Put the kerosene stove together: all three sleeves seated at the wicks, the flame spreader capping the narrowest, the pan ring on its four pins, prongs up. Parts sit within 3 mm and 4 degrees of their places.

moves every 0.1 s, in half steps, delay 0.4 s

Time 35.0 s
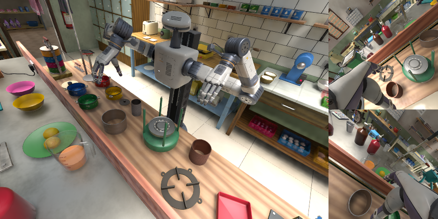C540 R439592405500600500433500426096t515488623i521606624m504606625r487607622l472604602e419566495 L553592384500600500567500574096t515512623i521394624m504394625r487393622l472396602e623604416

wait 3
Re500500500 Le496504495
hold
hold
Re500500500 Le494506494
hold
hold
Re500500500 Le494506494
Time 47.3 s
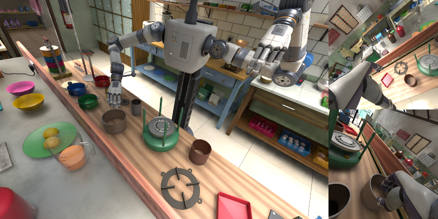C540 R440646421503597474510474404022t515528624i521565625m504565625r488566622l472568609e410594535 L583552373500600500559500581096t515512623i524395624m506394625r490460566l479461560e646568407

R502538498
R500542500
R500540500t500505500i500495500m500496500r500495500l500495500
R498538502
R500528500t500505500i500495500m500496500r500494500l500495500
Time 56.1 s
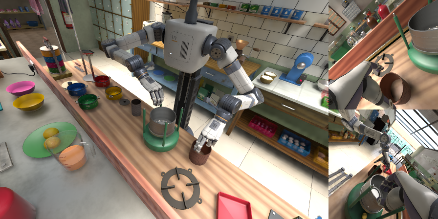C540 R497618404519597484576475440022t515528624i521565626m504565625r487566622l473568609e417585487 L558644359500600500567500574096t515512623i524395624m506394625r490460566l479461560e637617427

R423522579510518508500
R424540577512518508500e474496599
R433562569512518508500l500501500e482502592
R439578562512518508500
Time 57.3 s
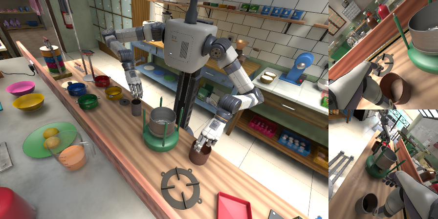C540 R465636437502600499553499415077t515501624i521593626m504592626r487593622l472594608e406581526 L558644359500600500567500574096t515512623i524395624m506394625r490460566l479461560e637617427

hold
hold
hold
hold
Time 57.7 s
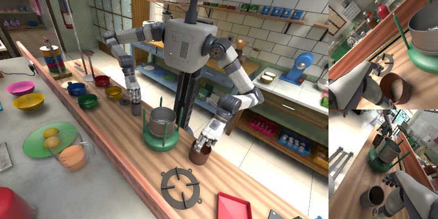C540 R463642439500600500550500414077t515501624i521593626m504592626r487593622l472594608e406584528 L558644359500600500567500574096t515512623i524395624m506394625r490460566l479461560e637617427

Rt500497500i500504500m501503500r500493499l500499500
Rt500492500i501509500m501507500r500474492l502481503
Rt500489499i502511499m502511500r502450466l506454491
Rt501490499i502508499m502511500r503456450l506447465
Rr502475458l504466452
Rr501495479
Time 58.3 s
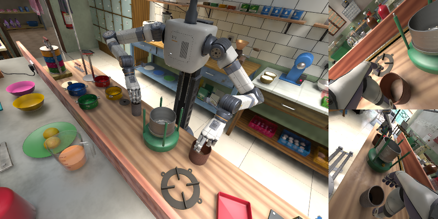C540 R463642439500600500550500413084t515497624i522598626m504595626r487584620l473589609e406584528 L558644359500600500567500574096t515512623i524395624m506394625r490460566l479461560e637617427

Rl499503484
Rr500500498l500502495
R500506500t499510501i500489500m500488499r500501496l500501497
R500516500
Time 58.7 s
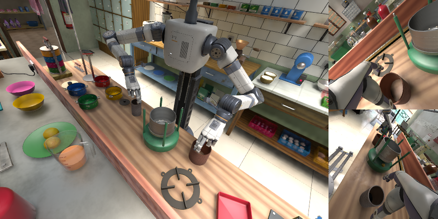C540 R463642439500600500550500413096t516488623i523604625m506606626r490540571l479537566e406584528 L558644359500600500567500574096t515512623i524395624m506394625r490460566l479461560e637617427

R500528500m500489500
R500536500t500504500i500501499m500499500r500500499
R500538500t500509501i500498500m500496500r500500498l501500499e502510498
R500540500500500498500t500503500i501500500m500499500r500500499
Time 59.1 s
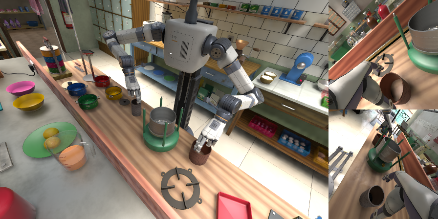C540 R463643439500600500550501413085t515495624i523594626m506597625r490540567l478539560e406584528 L558644359500600500567500574096t515512623i524395624m506394625r490460566l479461560e637617427

R500536500t500512500i500487500m500488500
R500534500t500511500i500487500m500488500
R500522500t500511500i500488500m500488500
R500512500t500503500i500500501m500501500
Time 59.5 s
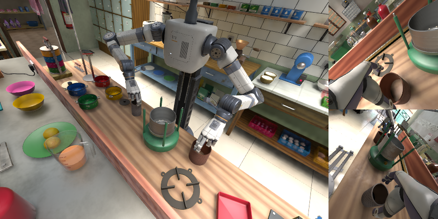C540 R463649439500600501550501413076t515502624i523593625m506593625r490540566l479539560e407586528 L558644359500600500567500574096t515512623i524395624m506394625r490460566l479461560e637617427

Rt501514499i499496500m500497499r500500498l500500498
Rt502524497i499491499m500492498r500500497
Rt502525497i499488499m500490498l501500497
R500500500t502527496i499485499m500486498r500500497
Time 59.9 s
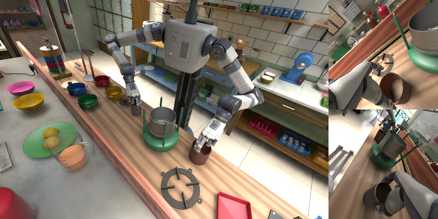C540 R463654438501600500550500413061t515508624i524584625m506584625r490540566l479539559e408588527 L558644359500600500567500574096t515512623i524395624m506394625r490460566l479461560e637617427

R500490500t502527496i498484499r500500497l501501498
R500472500l500500498
R500440498r500500497l500500498
R502414500500498500500
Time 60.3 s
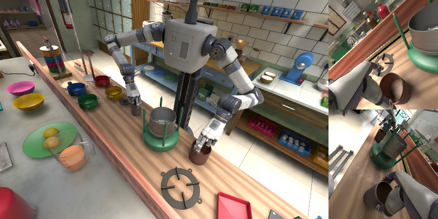C540 R463655439501600500550500413059t515510624i524584625m506584625r490540563l479539556e408589527 L558644359500600500567500574096t515512623i524395624m506394625r490460566l479461560e637617427

R505392495i499486498r500501497l500501498
R510386490500498500500
R520384477500496500500e491450465
R530388467r500501498l500501498
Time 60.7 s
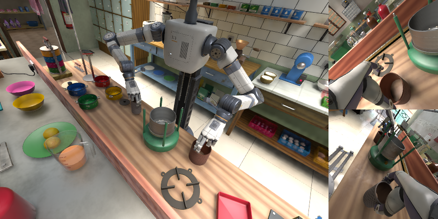C540 R463645439501600500550500414058t515510624i524583626m506584625r490540560l479539554e407585528 L558644359500600500567500574096t515512623i524395624m506394625r490460566l479461560e637617427

R540396455500494500500
R546402446
R551406440500494500500r499501499
R554412438500494500500
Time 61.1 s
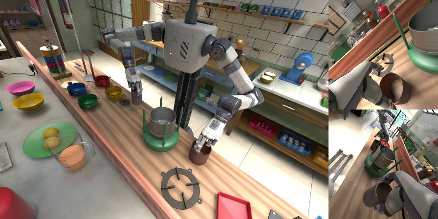C540 R466626436500600500552500415058t515510624i524583625m506583625r490541558l479540553e405578525 L558644359500600500567500574096t515512623i524395624m506394625r490460566l479461560e637617427

R560420432500494500500
R563426428500494500500e536454397
R569438420500494500500e546456396 Le500496502
R573452417500494500500e553462399
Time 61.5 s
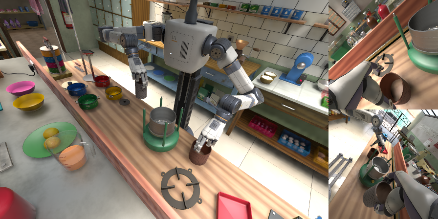C540 R476605424500600500555500417058t515510624i524583625m506583625r490542556l478541551e407569505 L558644359500600500567500574096t515512623i524395624m506394625r490460566l479461560e637617427

R576470415500494500500t503528496r500501500l500501500
R577480410
R574494415498496500500
R566502423498496500500
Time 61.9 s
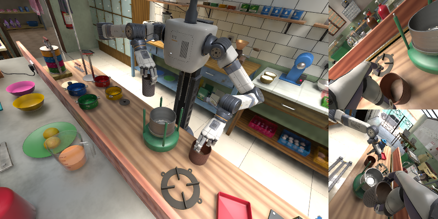C540 R489593410500600501559500419058t515510624i524583625m506583625r490542556l478541551e415561484 L558644359500600500567500574096t515512623i524395624m506394625r490460566l479461560e637617427

R549504443498496498500
R531504461
R513502483
R503500495
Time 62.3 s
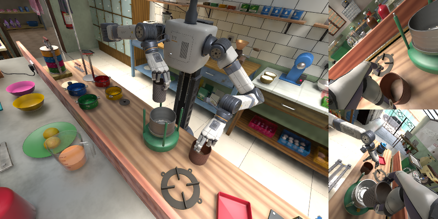C540 R503590393500600501561501421058t515510624i524583625m506583625r490543556l478542551e429558467 L558644359500600500567500574096t515512623i524395624m506394625r490460566l479461560e637617427

hold
R500500500
hold
R500506500
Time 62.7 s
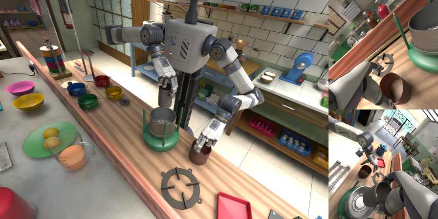C540 R507591388501600500562500421058t515510625i524583625m506583625r490543556l478542551e433559463 L558644359500600500567500574096t515512623i524395624m506394625r490460566l479461560e637617427

R500518500
R500540500500500502500e496510503
R500566500
R498586500
R498600500500500502500
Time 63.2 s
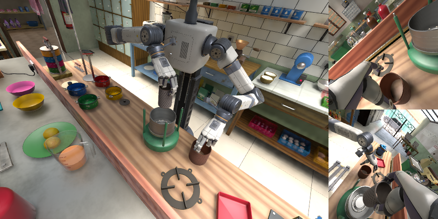C540 R507591388501600500562500421058t515510624i524583625m506583625r490543556l478542551e433559463 L558644359500600500567500574096t515512623i524395624m506394625r490460566l479461560e637617427

R498602500
R500602500
R500582500
R500560498498500502500e501526504
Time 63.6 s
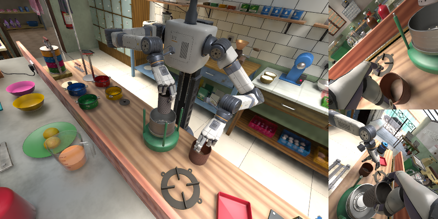C540 R507605388500600500562500421058t515510625i524583625m506583625r490543556l478542551e433567463 L558644359500600500567500574096t515512623i524395624m506394625r490460566l479461560e637617427

R500540500e504514499
R500524500e502506500
R500518502
R500516500
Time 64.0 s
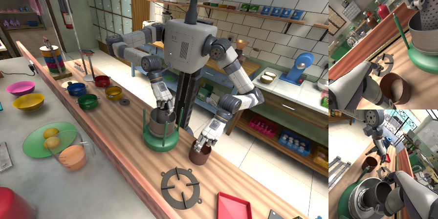C540 R507622388499600500562501421058t515510625i524583625m506583625r490543556l478542551e433576464 L558644359500600500567500574096t515512623i524395624m506394625r490460566l479461560e637617427

R500516500
R500516500
R500512500
hold
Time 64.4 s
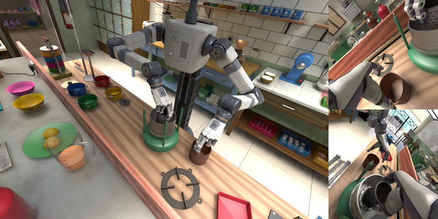C540 R507627388498600500562501421058t515510625i524583625m506583625r490543556l478542551e433577464 L558644359500600500567500574096t515512623i524395624m506394625r490460566l479461560e637617427

hold
Rt501522497i498489499m500491498 L500512500
Rt500507500i499496500m500497500 L502522500
Rt500499500i500501500m500501500 L502532500
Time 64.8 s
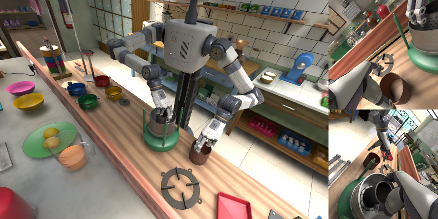C540 R507630388498600500562501421058t515510624i524583625m506583625r490543556l478542551e433578464 L558644359500600500567500574096t515512623i524395624m506394625r490460566l479461560e637617427

Rt500497500i500503500m500503500 L502532498
Rt500496500i500505500m500505500 L500532498
Rt500493500i500509500m500509500r500498503l501498503 L500526500
Rt500494500i500506500m500506500r500497504l501497504 L500516500
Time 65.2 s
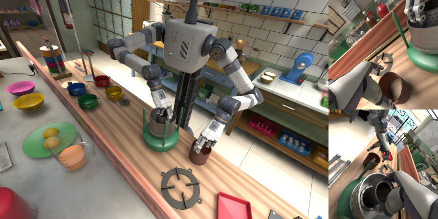C540 R507630388498600500562501421060t515509625i524583625m506584625r490543556l478542551e433578464 L558647360500600500567500574096t515512623i524395624m506394625r490460566l479461560e637618428

Rt500497500m500503500r500499505l500499504
Rr500499503l501498503
Rl501498503 L500500500t500495501i500507501m500506500
Rr500500502l501499503 Lt500489501i500508501m500511500
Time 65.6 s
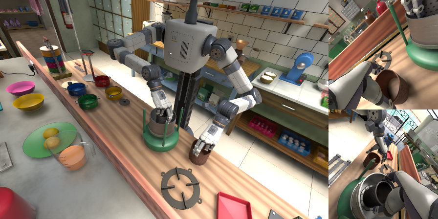C540 R507631388498600500562501421073t515503625i524591625m506591625r490542557l478541552e433579464 L558652359500600500567500574096t515512623i524395624m506394625r490460566l479461560e636619430

Rr500500502 Lt500492501i500507501
Rr500500502 Lt500498501i500501500m501500500
Rr500500502l500500502 Lt500488503i499506502m500504501r500500499l500500499
Rr500500502 Lt500476503i499511502m500509500r500500497l500500497
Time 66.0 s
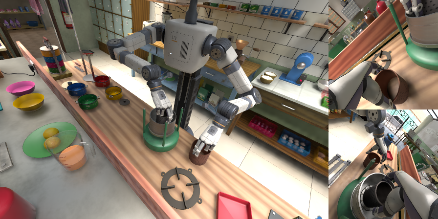C540 R507630388498600500562501421076t515501625i524592625m506592625r490540562l479538557e433579464 L558653359500600500567500574096t515510624i524399625m506397625r490460566l479461560e636620430

Rr500500502 Lt501468502i499516502m500514500l501500497
Lr500500497
Lm500514500r500500497l501499497
hold
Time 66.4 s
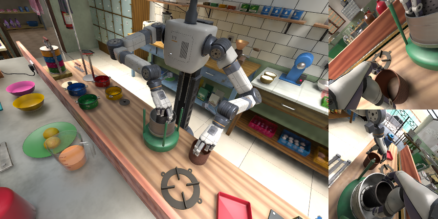C540 R507630388498600500562501421076t515501625i524592625m506592625r490540565l478539559e433579464 L558653359500600500567500574093t515507624i524399625m506400625r490460565l479461559e636620430

Lr500500497
Lr500500497l500500498
R500494500 L500494500
R500482500 L500480500r500499498l500500498
R500456500 L500454500500502500500
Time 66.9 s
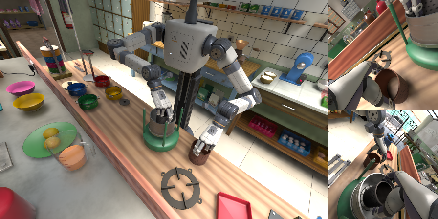C540 R507630388498600500562501421076t515501625i524592625m506592625r490540566l478539560e433579464 L558653359500600500567500574091t515506624i524400625m506400625r490460561l479460555e636620430

R498428500 L500426500
R490412510 L498400500500504500500r499499499l500499499
R473416528500502500500 L500384500
R453436551502506500500t500511500i500488500m500488500e450460545 L496376501500504500500
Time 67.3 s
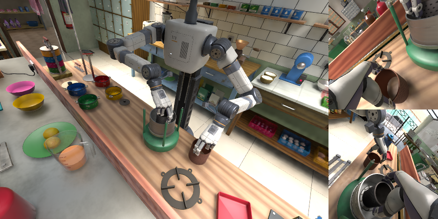C540 R507627388498600500562501421076t515501625i524592625m506592625r490540566l478539560e433577464 L558649359500600500567500574091t515506624i524400625m506400625r491460558l479460552e637618429

R435462571502508498500e435474569 L493374504i499516502r500499499l500499499
R424482585500508500500t500511500i500488500m500488500 L485376507502504498500
R418492588500510500500t500510500i500488500m500488500 L476380513502504498500
R418496588500510500500t500510500i500488500m500488500 L465386519500506500500r500498499e486428431
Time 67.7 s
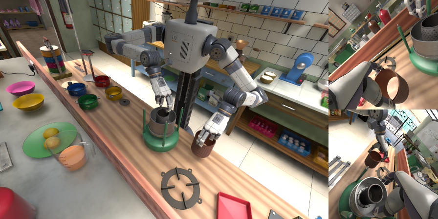C540 R504613391498600499561501421075t515502625i524592625m506592625r490540566l478539560e431571466 L558632359500600500568500573091t515506624i524400625m506400625r490459557l479459552e638613423

R422502586502510498500t500509500i500490500m500490500 L454396526500506500500
R425510583502508500500t500509500 L443410532500506500500e476418435
R432518575502508500500t500504499i499497499m500497499 L436430536500506500500e461440439
R437526568502508500500t500502500i500499500m500499500 L429450539500506502500
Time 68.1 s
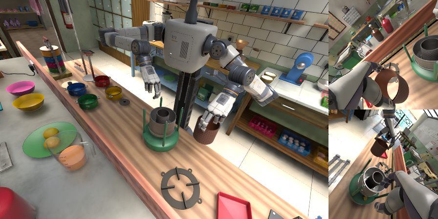C540 R489609407498600499556500417045t515515625i524575626m506575625r490540566l478539560e418567481 L555608361501600500570499571091t515506624i524400625m506400625r490458556l478458551e638600411

R437538568502510500500t500505498i499497499m500497499 L416464546500506502500
R433552569500510500500t500501500i500500501m500500501e482514610 L403474553500508502500e385516436
R435566571500510500500t500506499i500498500m500498499l501501499 L394486559500508500500e388500442
R437574570500510498500t500499501i500501501m500501501l501500500 L392496561500508500500e400484451
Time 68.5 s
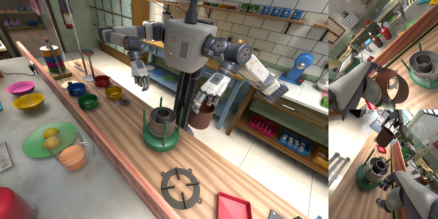C540 R476611422499600500551500414028t515525624i524567625m506567625r490540566l478539560e408569501 L544592367501600500573499568091t515506624i524400625m506400625r490457556l478458551e633586398

R440582568502510500500i500501500m500501500 L398502558500506500500e400482460
R444584563500510500500 L407506552500506500500e411478467
R443588561500510500500 L427506542e428480476
R444586563500510500500 L449502529
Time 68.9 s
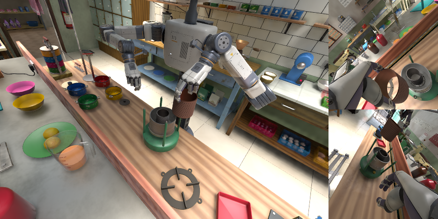C540 R462624438500600500545500410022t515528624i524566625m506566625r490540566l479539559e404573527 L523588379501600500577499564091t515506624i524400625m506400625r490457556l478458551e608587384

R444586563500510500500 L475500515
R444586563500510500500 L491500506
R447582558500508500500
R450574553500508500500
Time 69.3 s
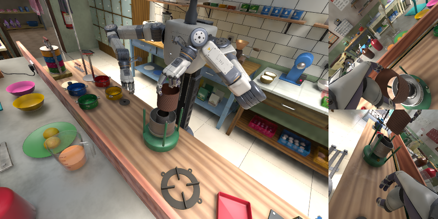C540 R452638448500600500539500408026t515526624i524567625m506567625r490540566l479539560e406576541 L509589387501600500578499562091t515506624i524400625m506400625r490457556l478458551e596584380

R462558543
R474538530500504500500
R487518515
hold
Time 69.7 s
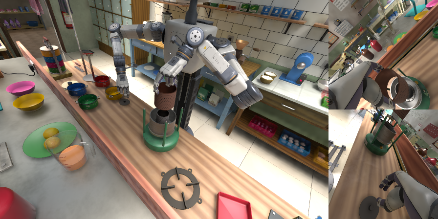C540 R440656461500600500533500406026t515526624i524567625m506567625r490540566l479539560e410576556 L507589388501600500578499562091t515506624i524400625m506400625r490457556l478458551e592584379

hold
hold
Lt501472502i498517502
R500500500 L500504500
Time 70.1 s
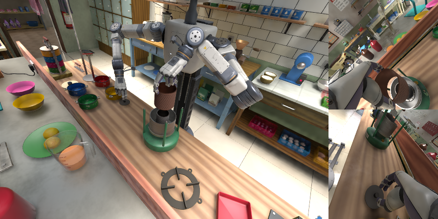C540 R437661465500600500531500405026t515526624i524567625m506567625r490540566l479539560e411576559 L507589388501600500578499562091t515506624i524400625m506400625r490457556l478458551e592584379

L500514500
L500534500
L500558500
L500580500
L500596500
L500600500
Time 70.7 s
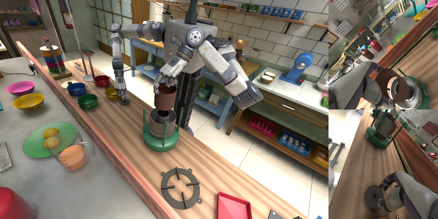C540 R437661465500600500531500405026t515526624i524567625m506567625r490540566l479539560e411576559 L507590388501600500578499562091t515506624i524400625m506400625r490457556l478458551e593586379

L502600500
L500588500
L500570500
L500548500
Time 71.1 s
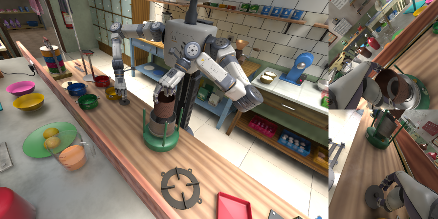C540 R437661465500600500531500405026t515526624i524567625m506567625r490540566l479539560e411576559 L507604388501600500578499562091t515506624i524400625m506400625r490457556l478458551e598591382

L500530500
L500520500
L500516500
L500516502
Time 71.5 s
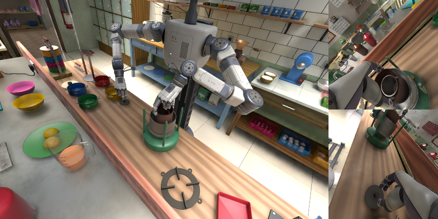C540 R437661465500600500531500405026t515526624i524567625m506567625r490540566l479539560e411576559 L507621388501600500578499562091t515506624i524400625m506400625r490457556l478458551e603598387

L500514502
L500510500
L500506500
hold
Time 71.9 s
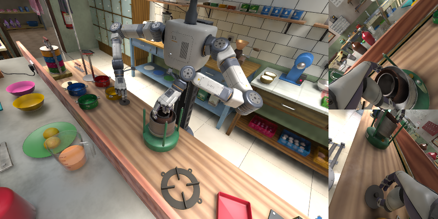C540 R437661465500600500531500405026t515526624i524567625m506567625r490540566l479539560e411576559 L507626388501600500578499562091t515506624i524400625m506400625r490457556l478458551e605600388

hold
R500512500 L500500500t500476502i499514502m501512500
R500522500 Lt500490501i500506501m500505500
R500534500 Lt500501500i500499500m500499500
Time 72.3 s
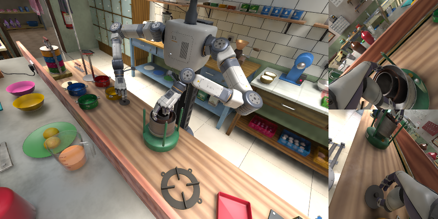C540 R437661465500600500531500405026t515526624i524567625m506567625r490540566l479539560e411576559 L507628388501600500578499562091t515506624i524400625m506400625r490457556l478458551e605601389

R500536500 Lt500503500i500497500m500497500
R500536500 L500492500t500504499m500495500
R502528500t500505500i500495500m500495500 L500480500t500503499i500496500m500494500r500502504l500501503
R500518500 L500460500m500497500
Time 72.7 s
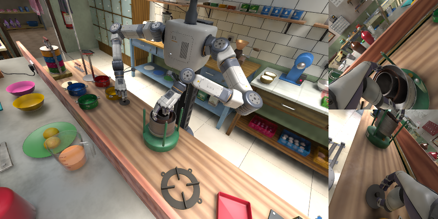C540 R437663465500600500531500405026t515526624i524567625m506567625r490540566l479539560e411577558 L507628388501600500578499562092t515507624i524400625m506400625r490457556l478458551e605601389

Rt500505500i500494500m500495500 L500442500r500502507l501502506
Rt500506500i500494500m500495500 L500432500r500500504l500501503e484470481
Rt500506500i500494500m500495500 L498434500r500500504e482468481
Rt500507500i500494500m500500499 L498450498l500500502
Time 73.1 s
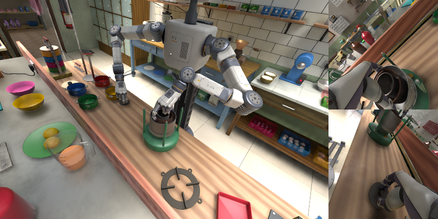C540 R437670465500600500531500405022t515528625i524565626m506565625r490540566l479539560e410580556 L507626388501600500578499562096t515512623i524395625m506394625r490458557l478459552e605601388

Rt500507499i500499499m500501499 L500468498r500500502
Rt500507499 L500484498r500500502
Rt500503499i500497499 Ll500500502
Rt500506498i499493499m500497499r500500499l500501499 Lr500501501
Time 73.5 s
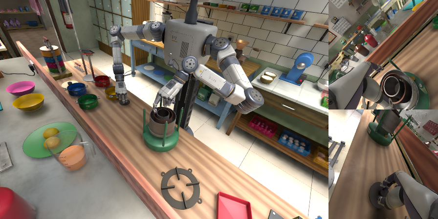C540 R437669465500600500531500405012t515532625i524558626m506560626r490540566l479539560e410580556 L507613388501600500578500562096t515512623i524396625m506394625r490459563l478460556e601595384

Rt501510496i498490497m500494498r500500497l500500497 Lr500501501
Rt501513496i498490497m500493498l501500497 Ll501501501
Ri498492497m500495498r500500497l501500497
Rr500500497l501501497
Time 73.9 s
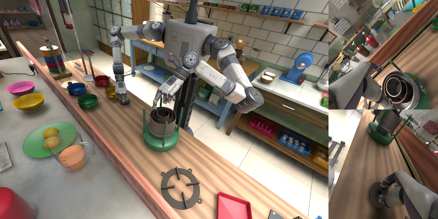C540 R437670465500600500531500405009t515535625i524558626m506562625r490540566l479539560e410580556 L507610388501600500578499562096t515512623i524396625m506394625r490459565l478460559e601594384

L498500500
Rr500500497l500500498
Rr500501497l500500498
hold
hold
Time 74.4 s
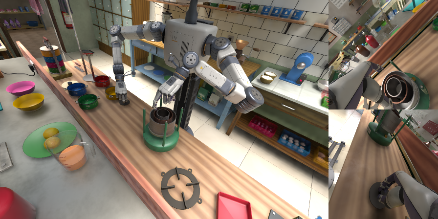C540 R437670465500600500531500405007t515536624i524556626m506560624r490540562l479539556e410580556 L507610388501600500578499562096t515512623i524396625m506394625r490460566l479461560e601594384

R500492502t502513496r500501498l500501498 L501500487500498500500t500485502i500511501m500512500
R500476502 L508498470500492500500
R502446498 L518496441500484500500i500511500m500512500
R505422493r499501499l500501499 L528494419500476500500t500494500i500507499
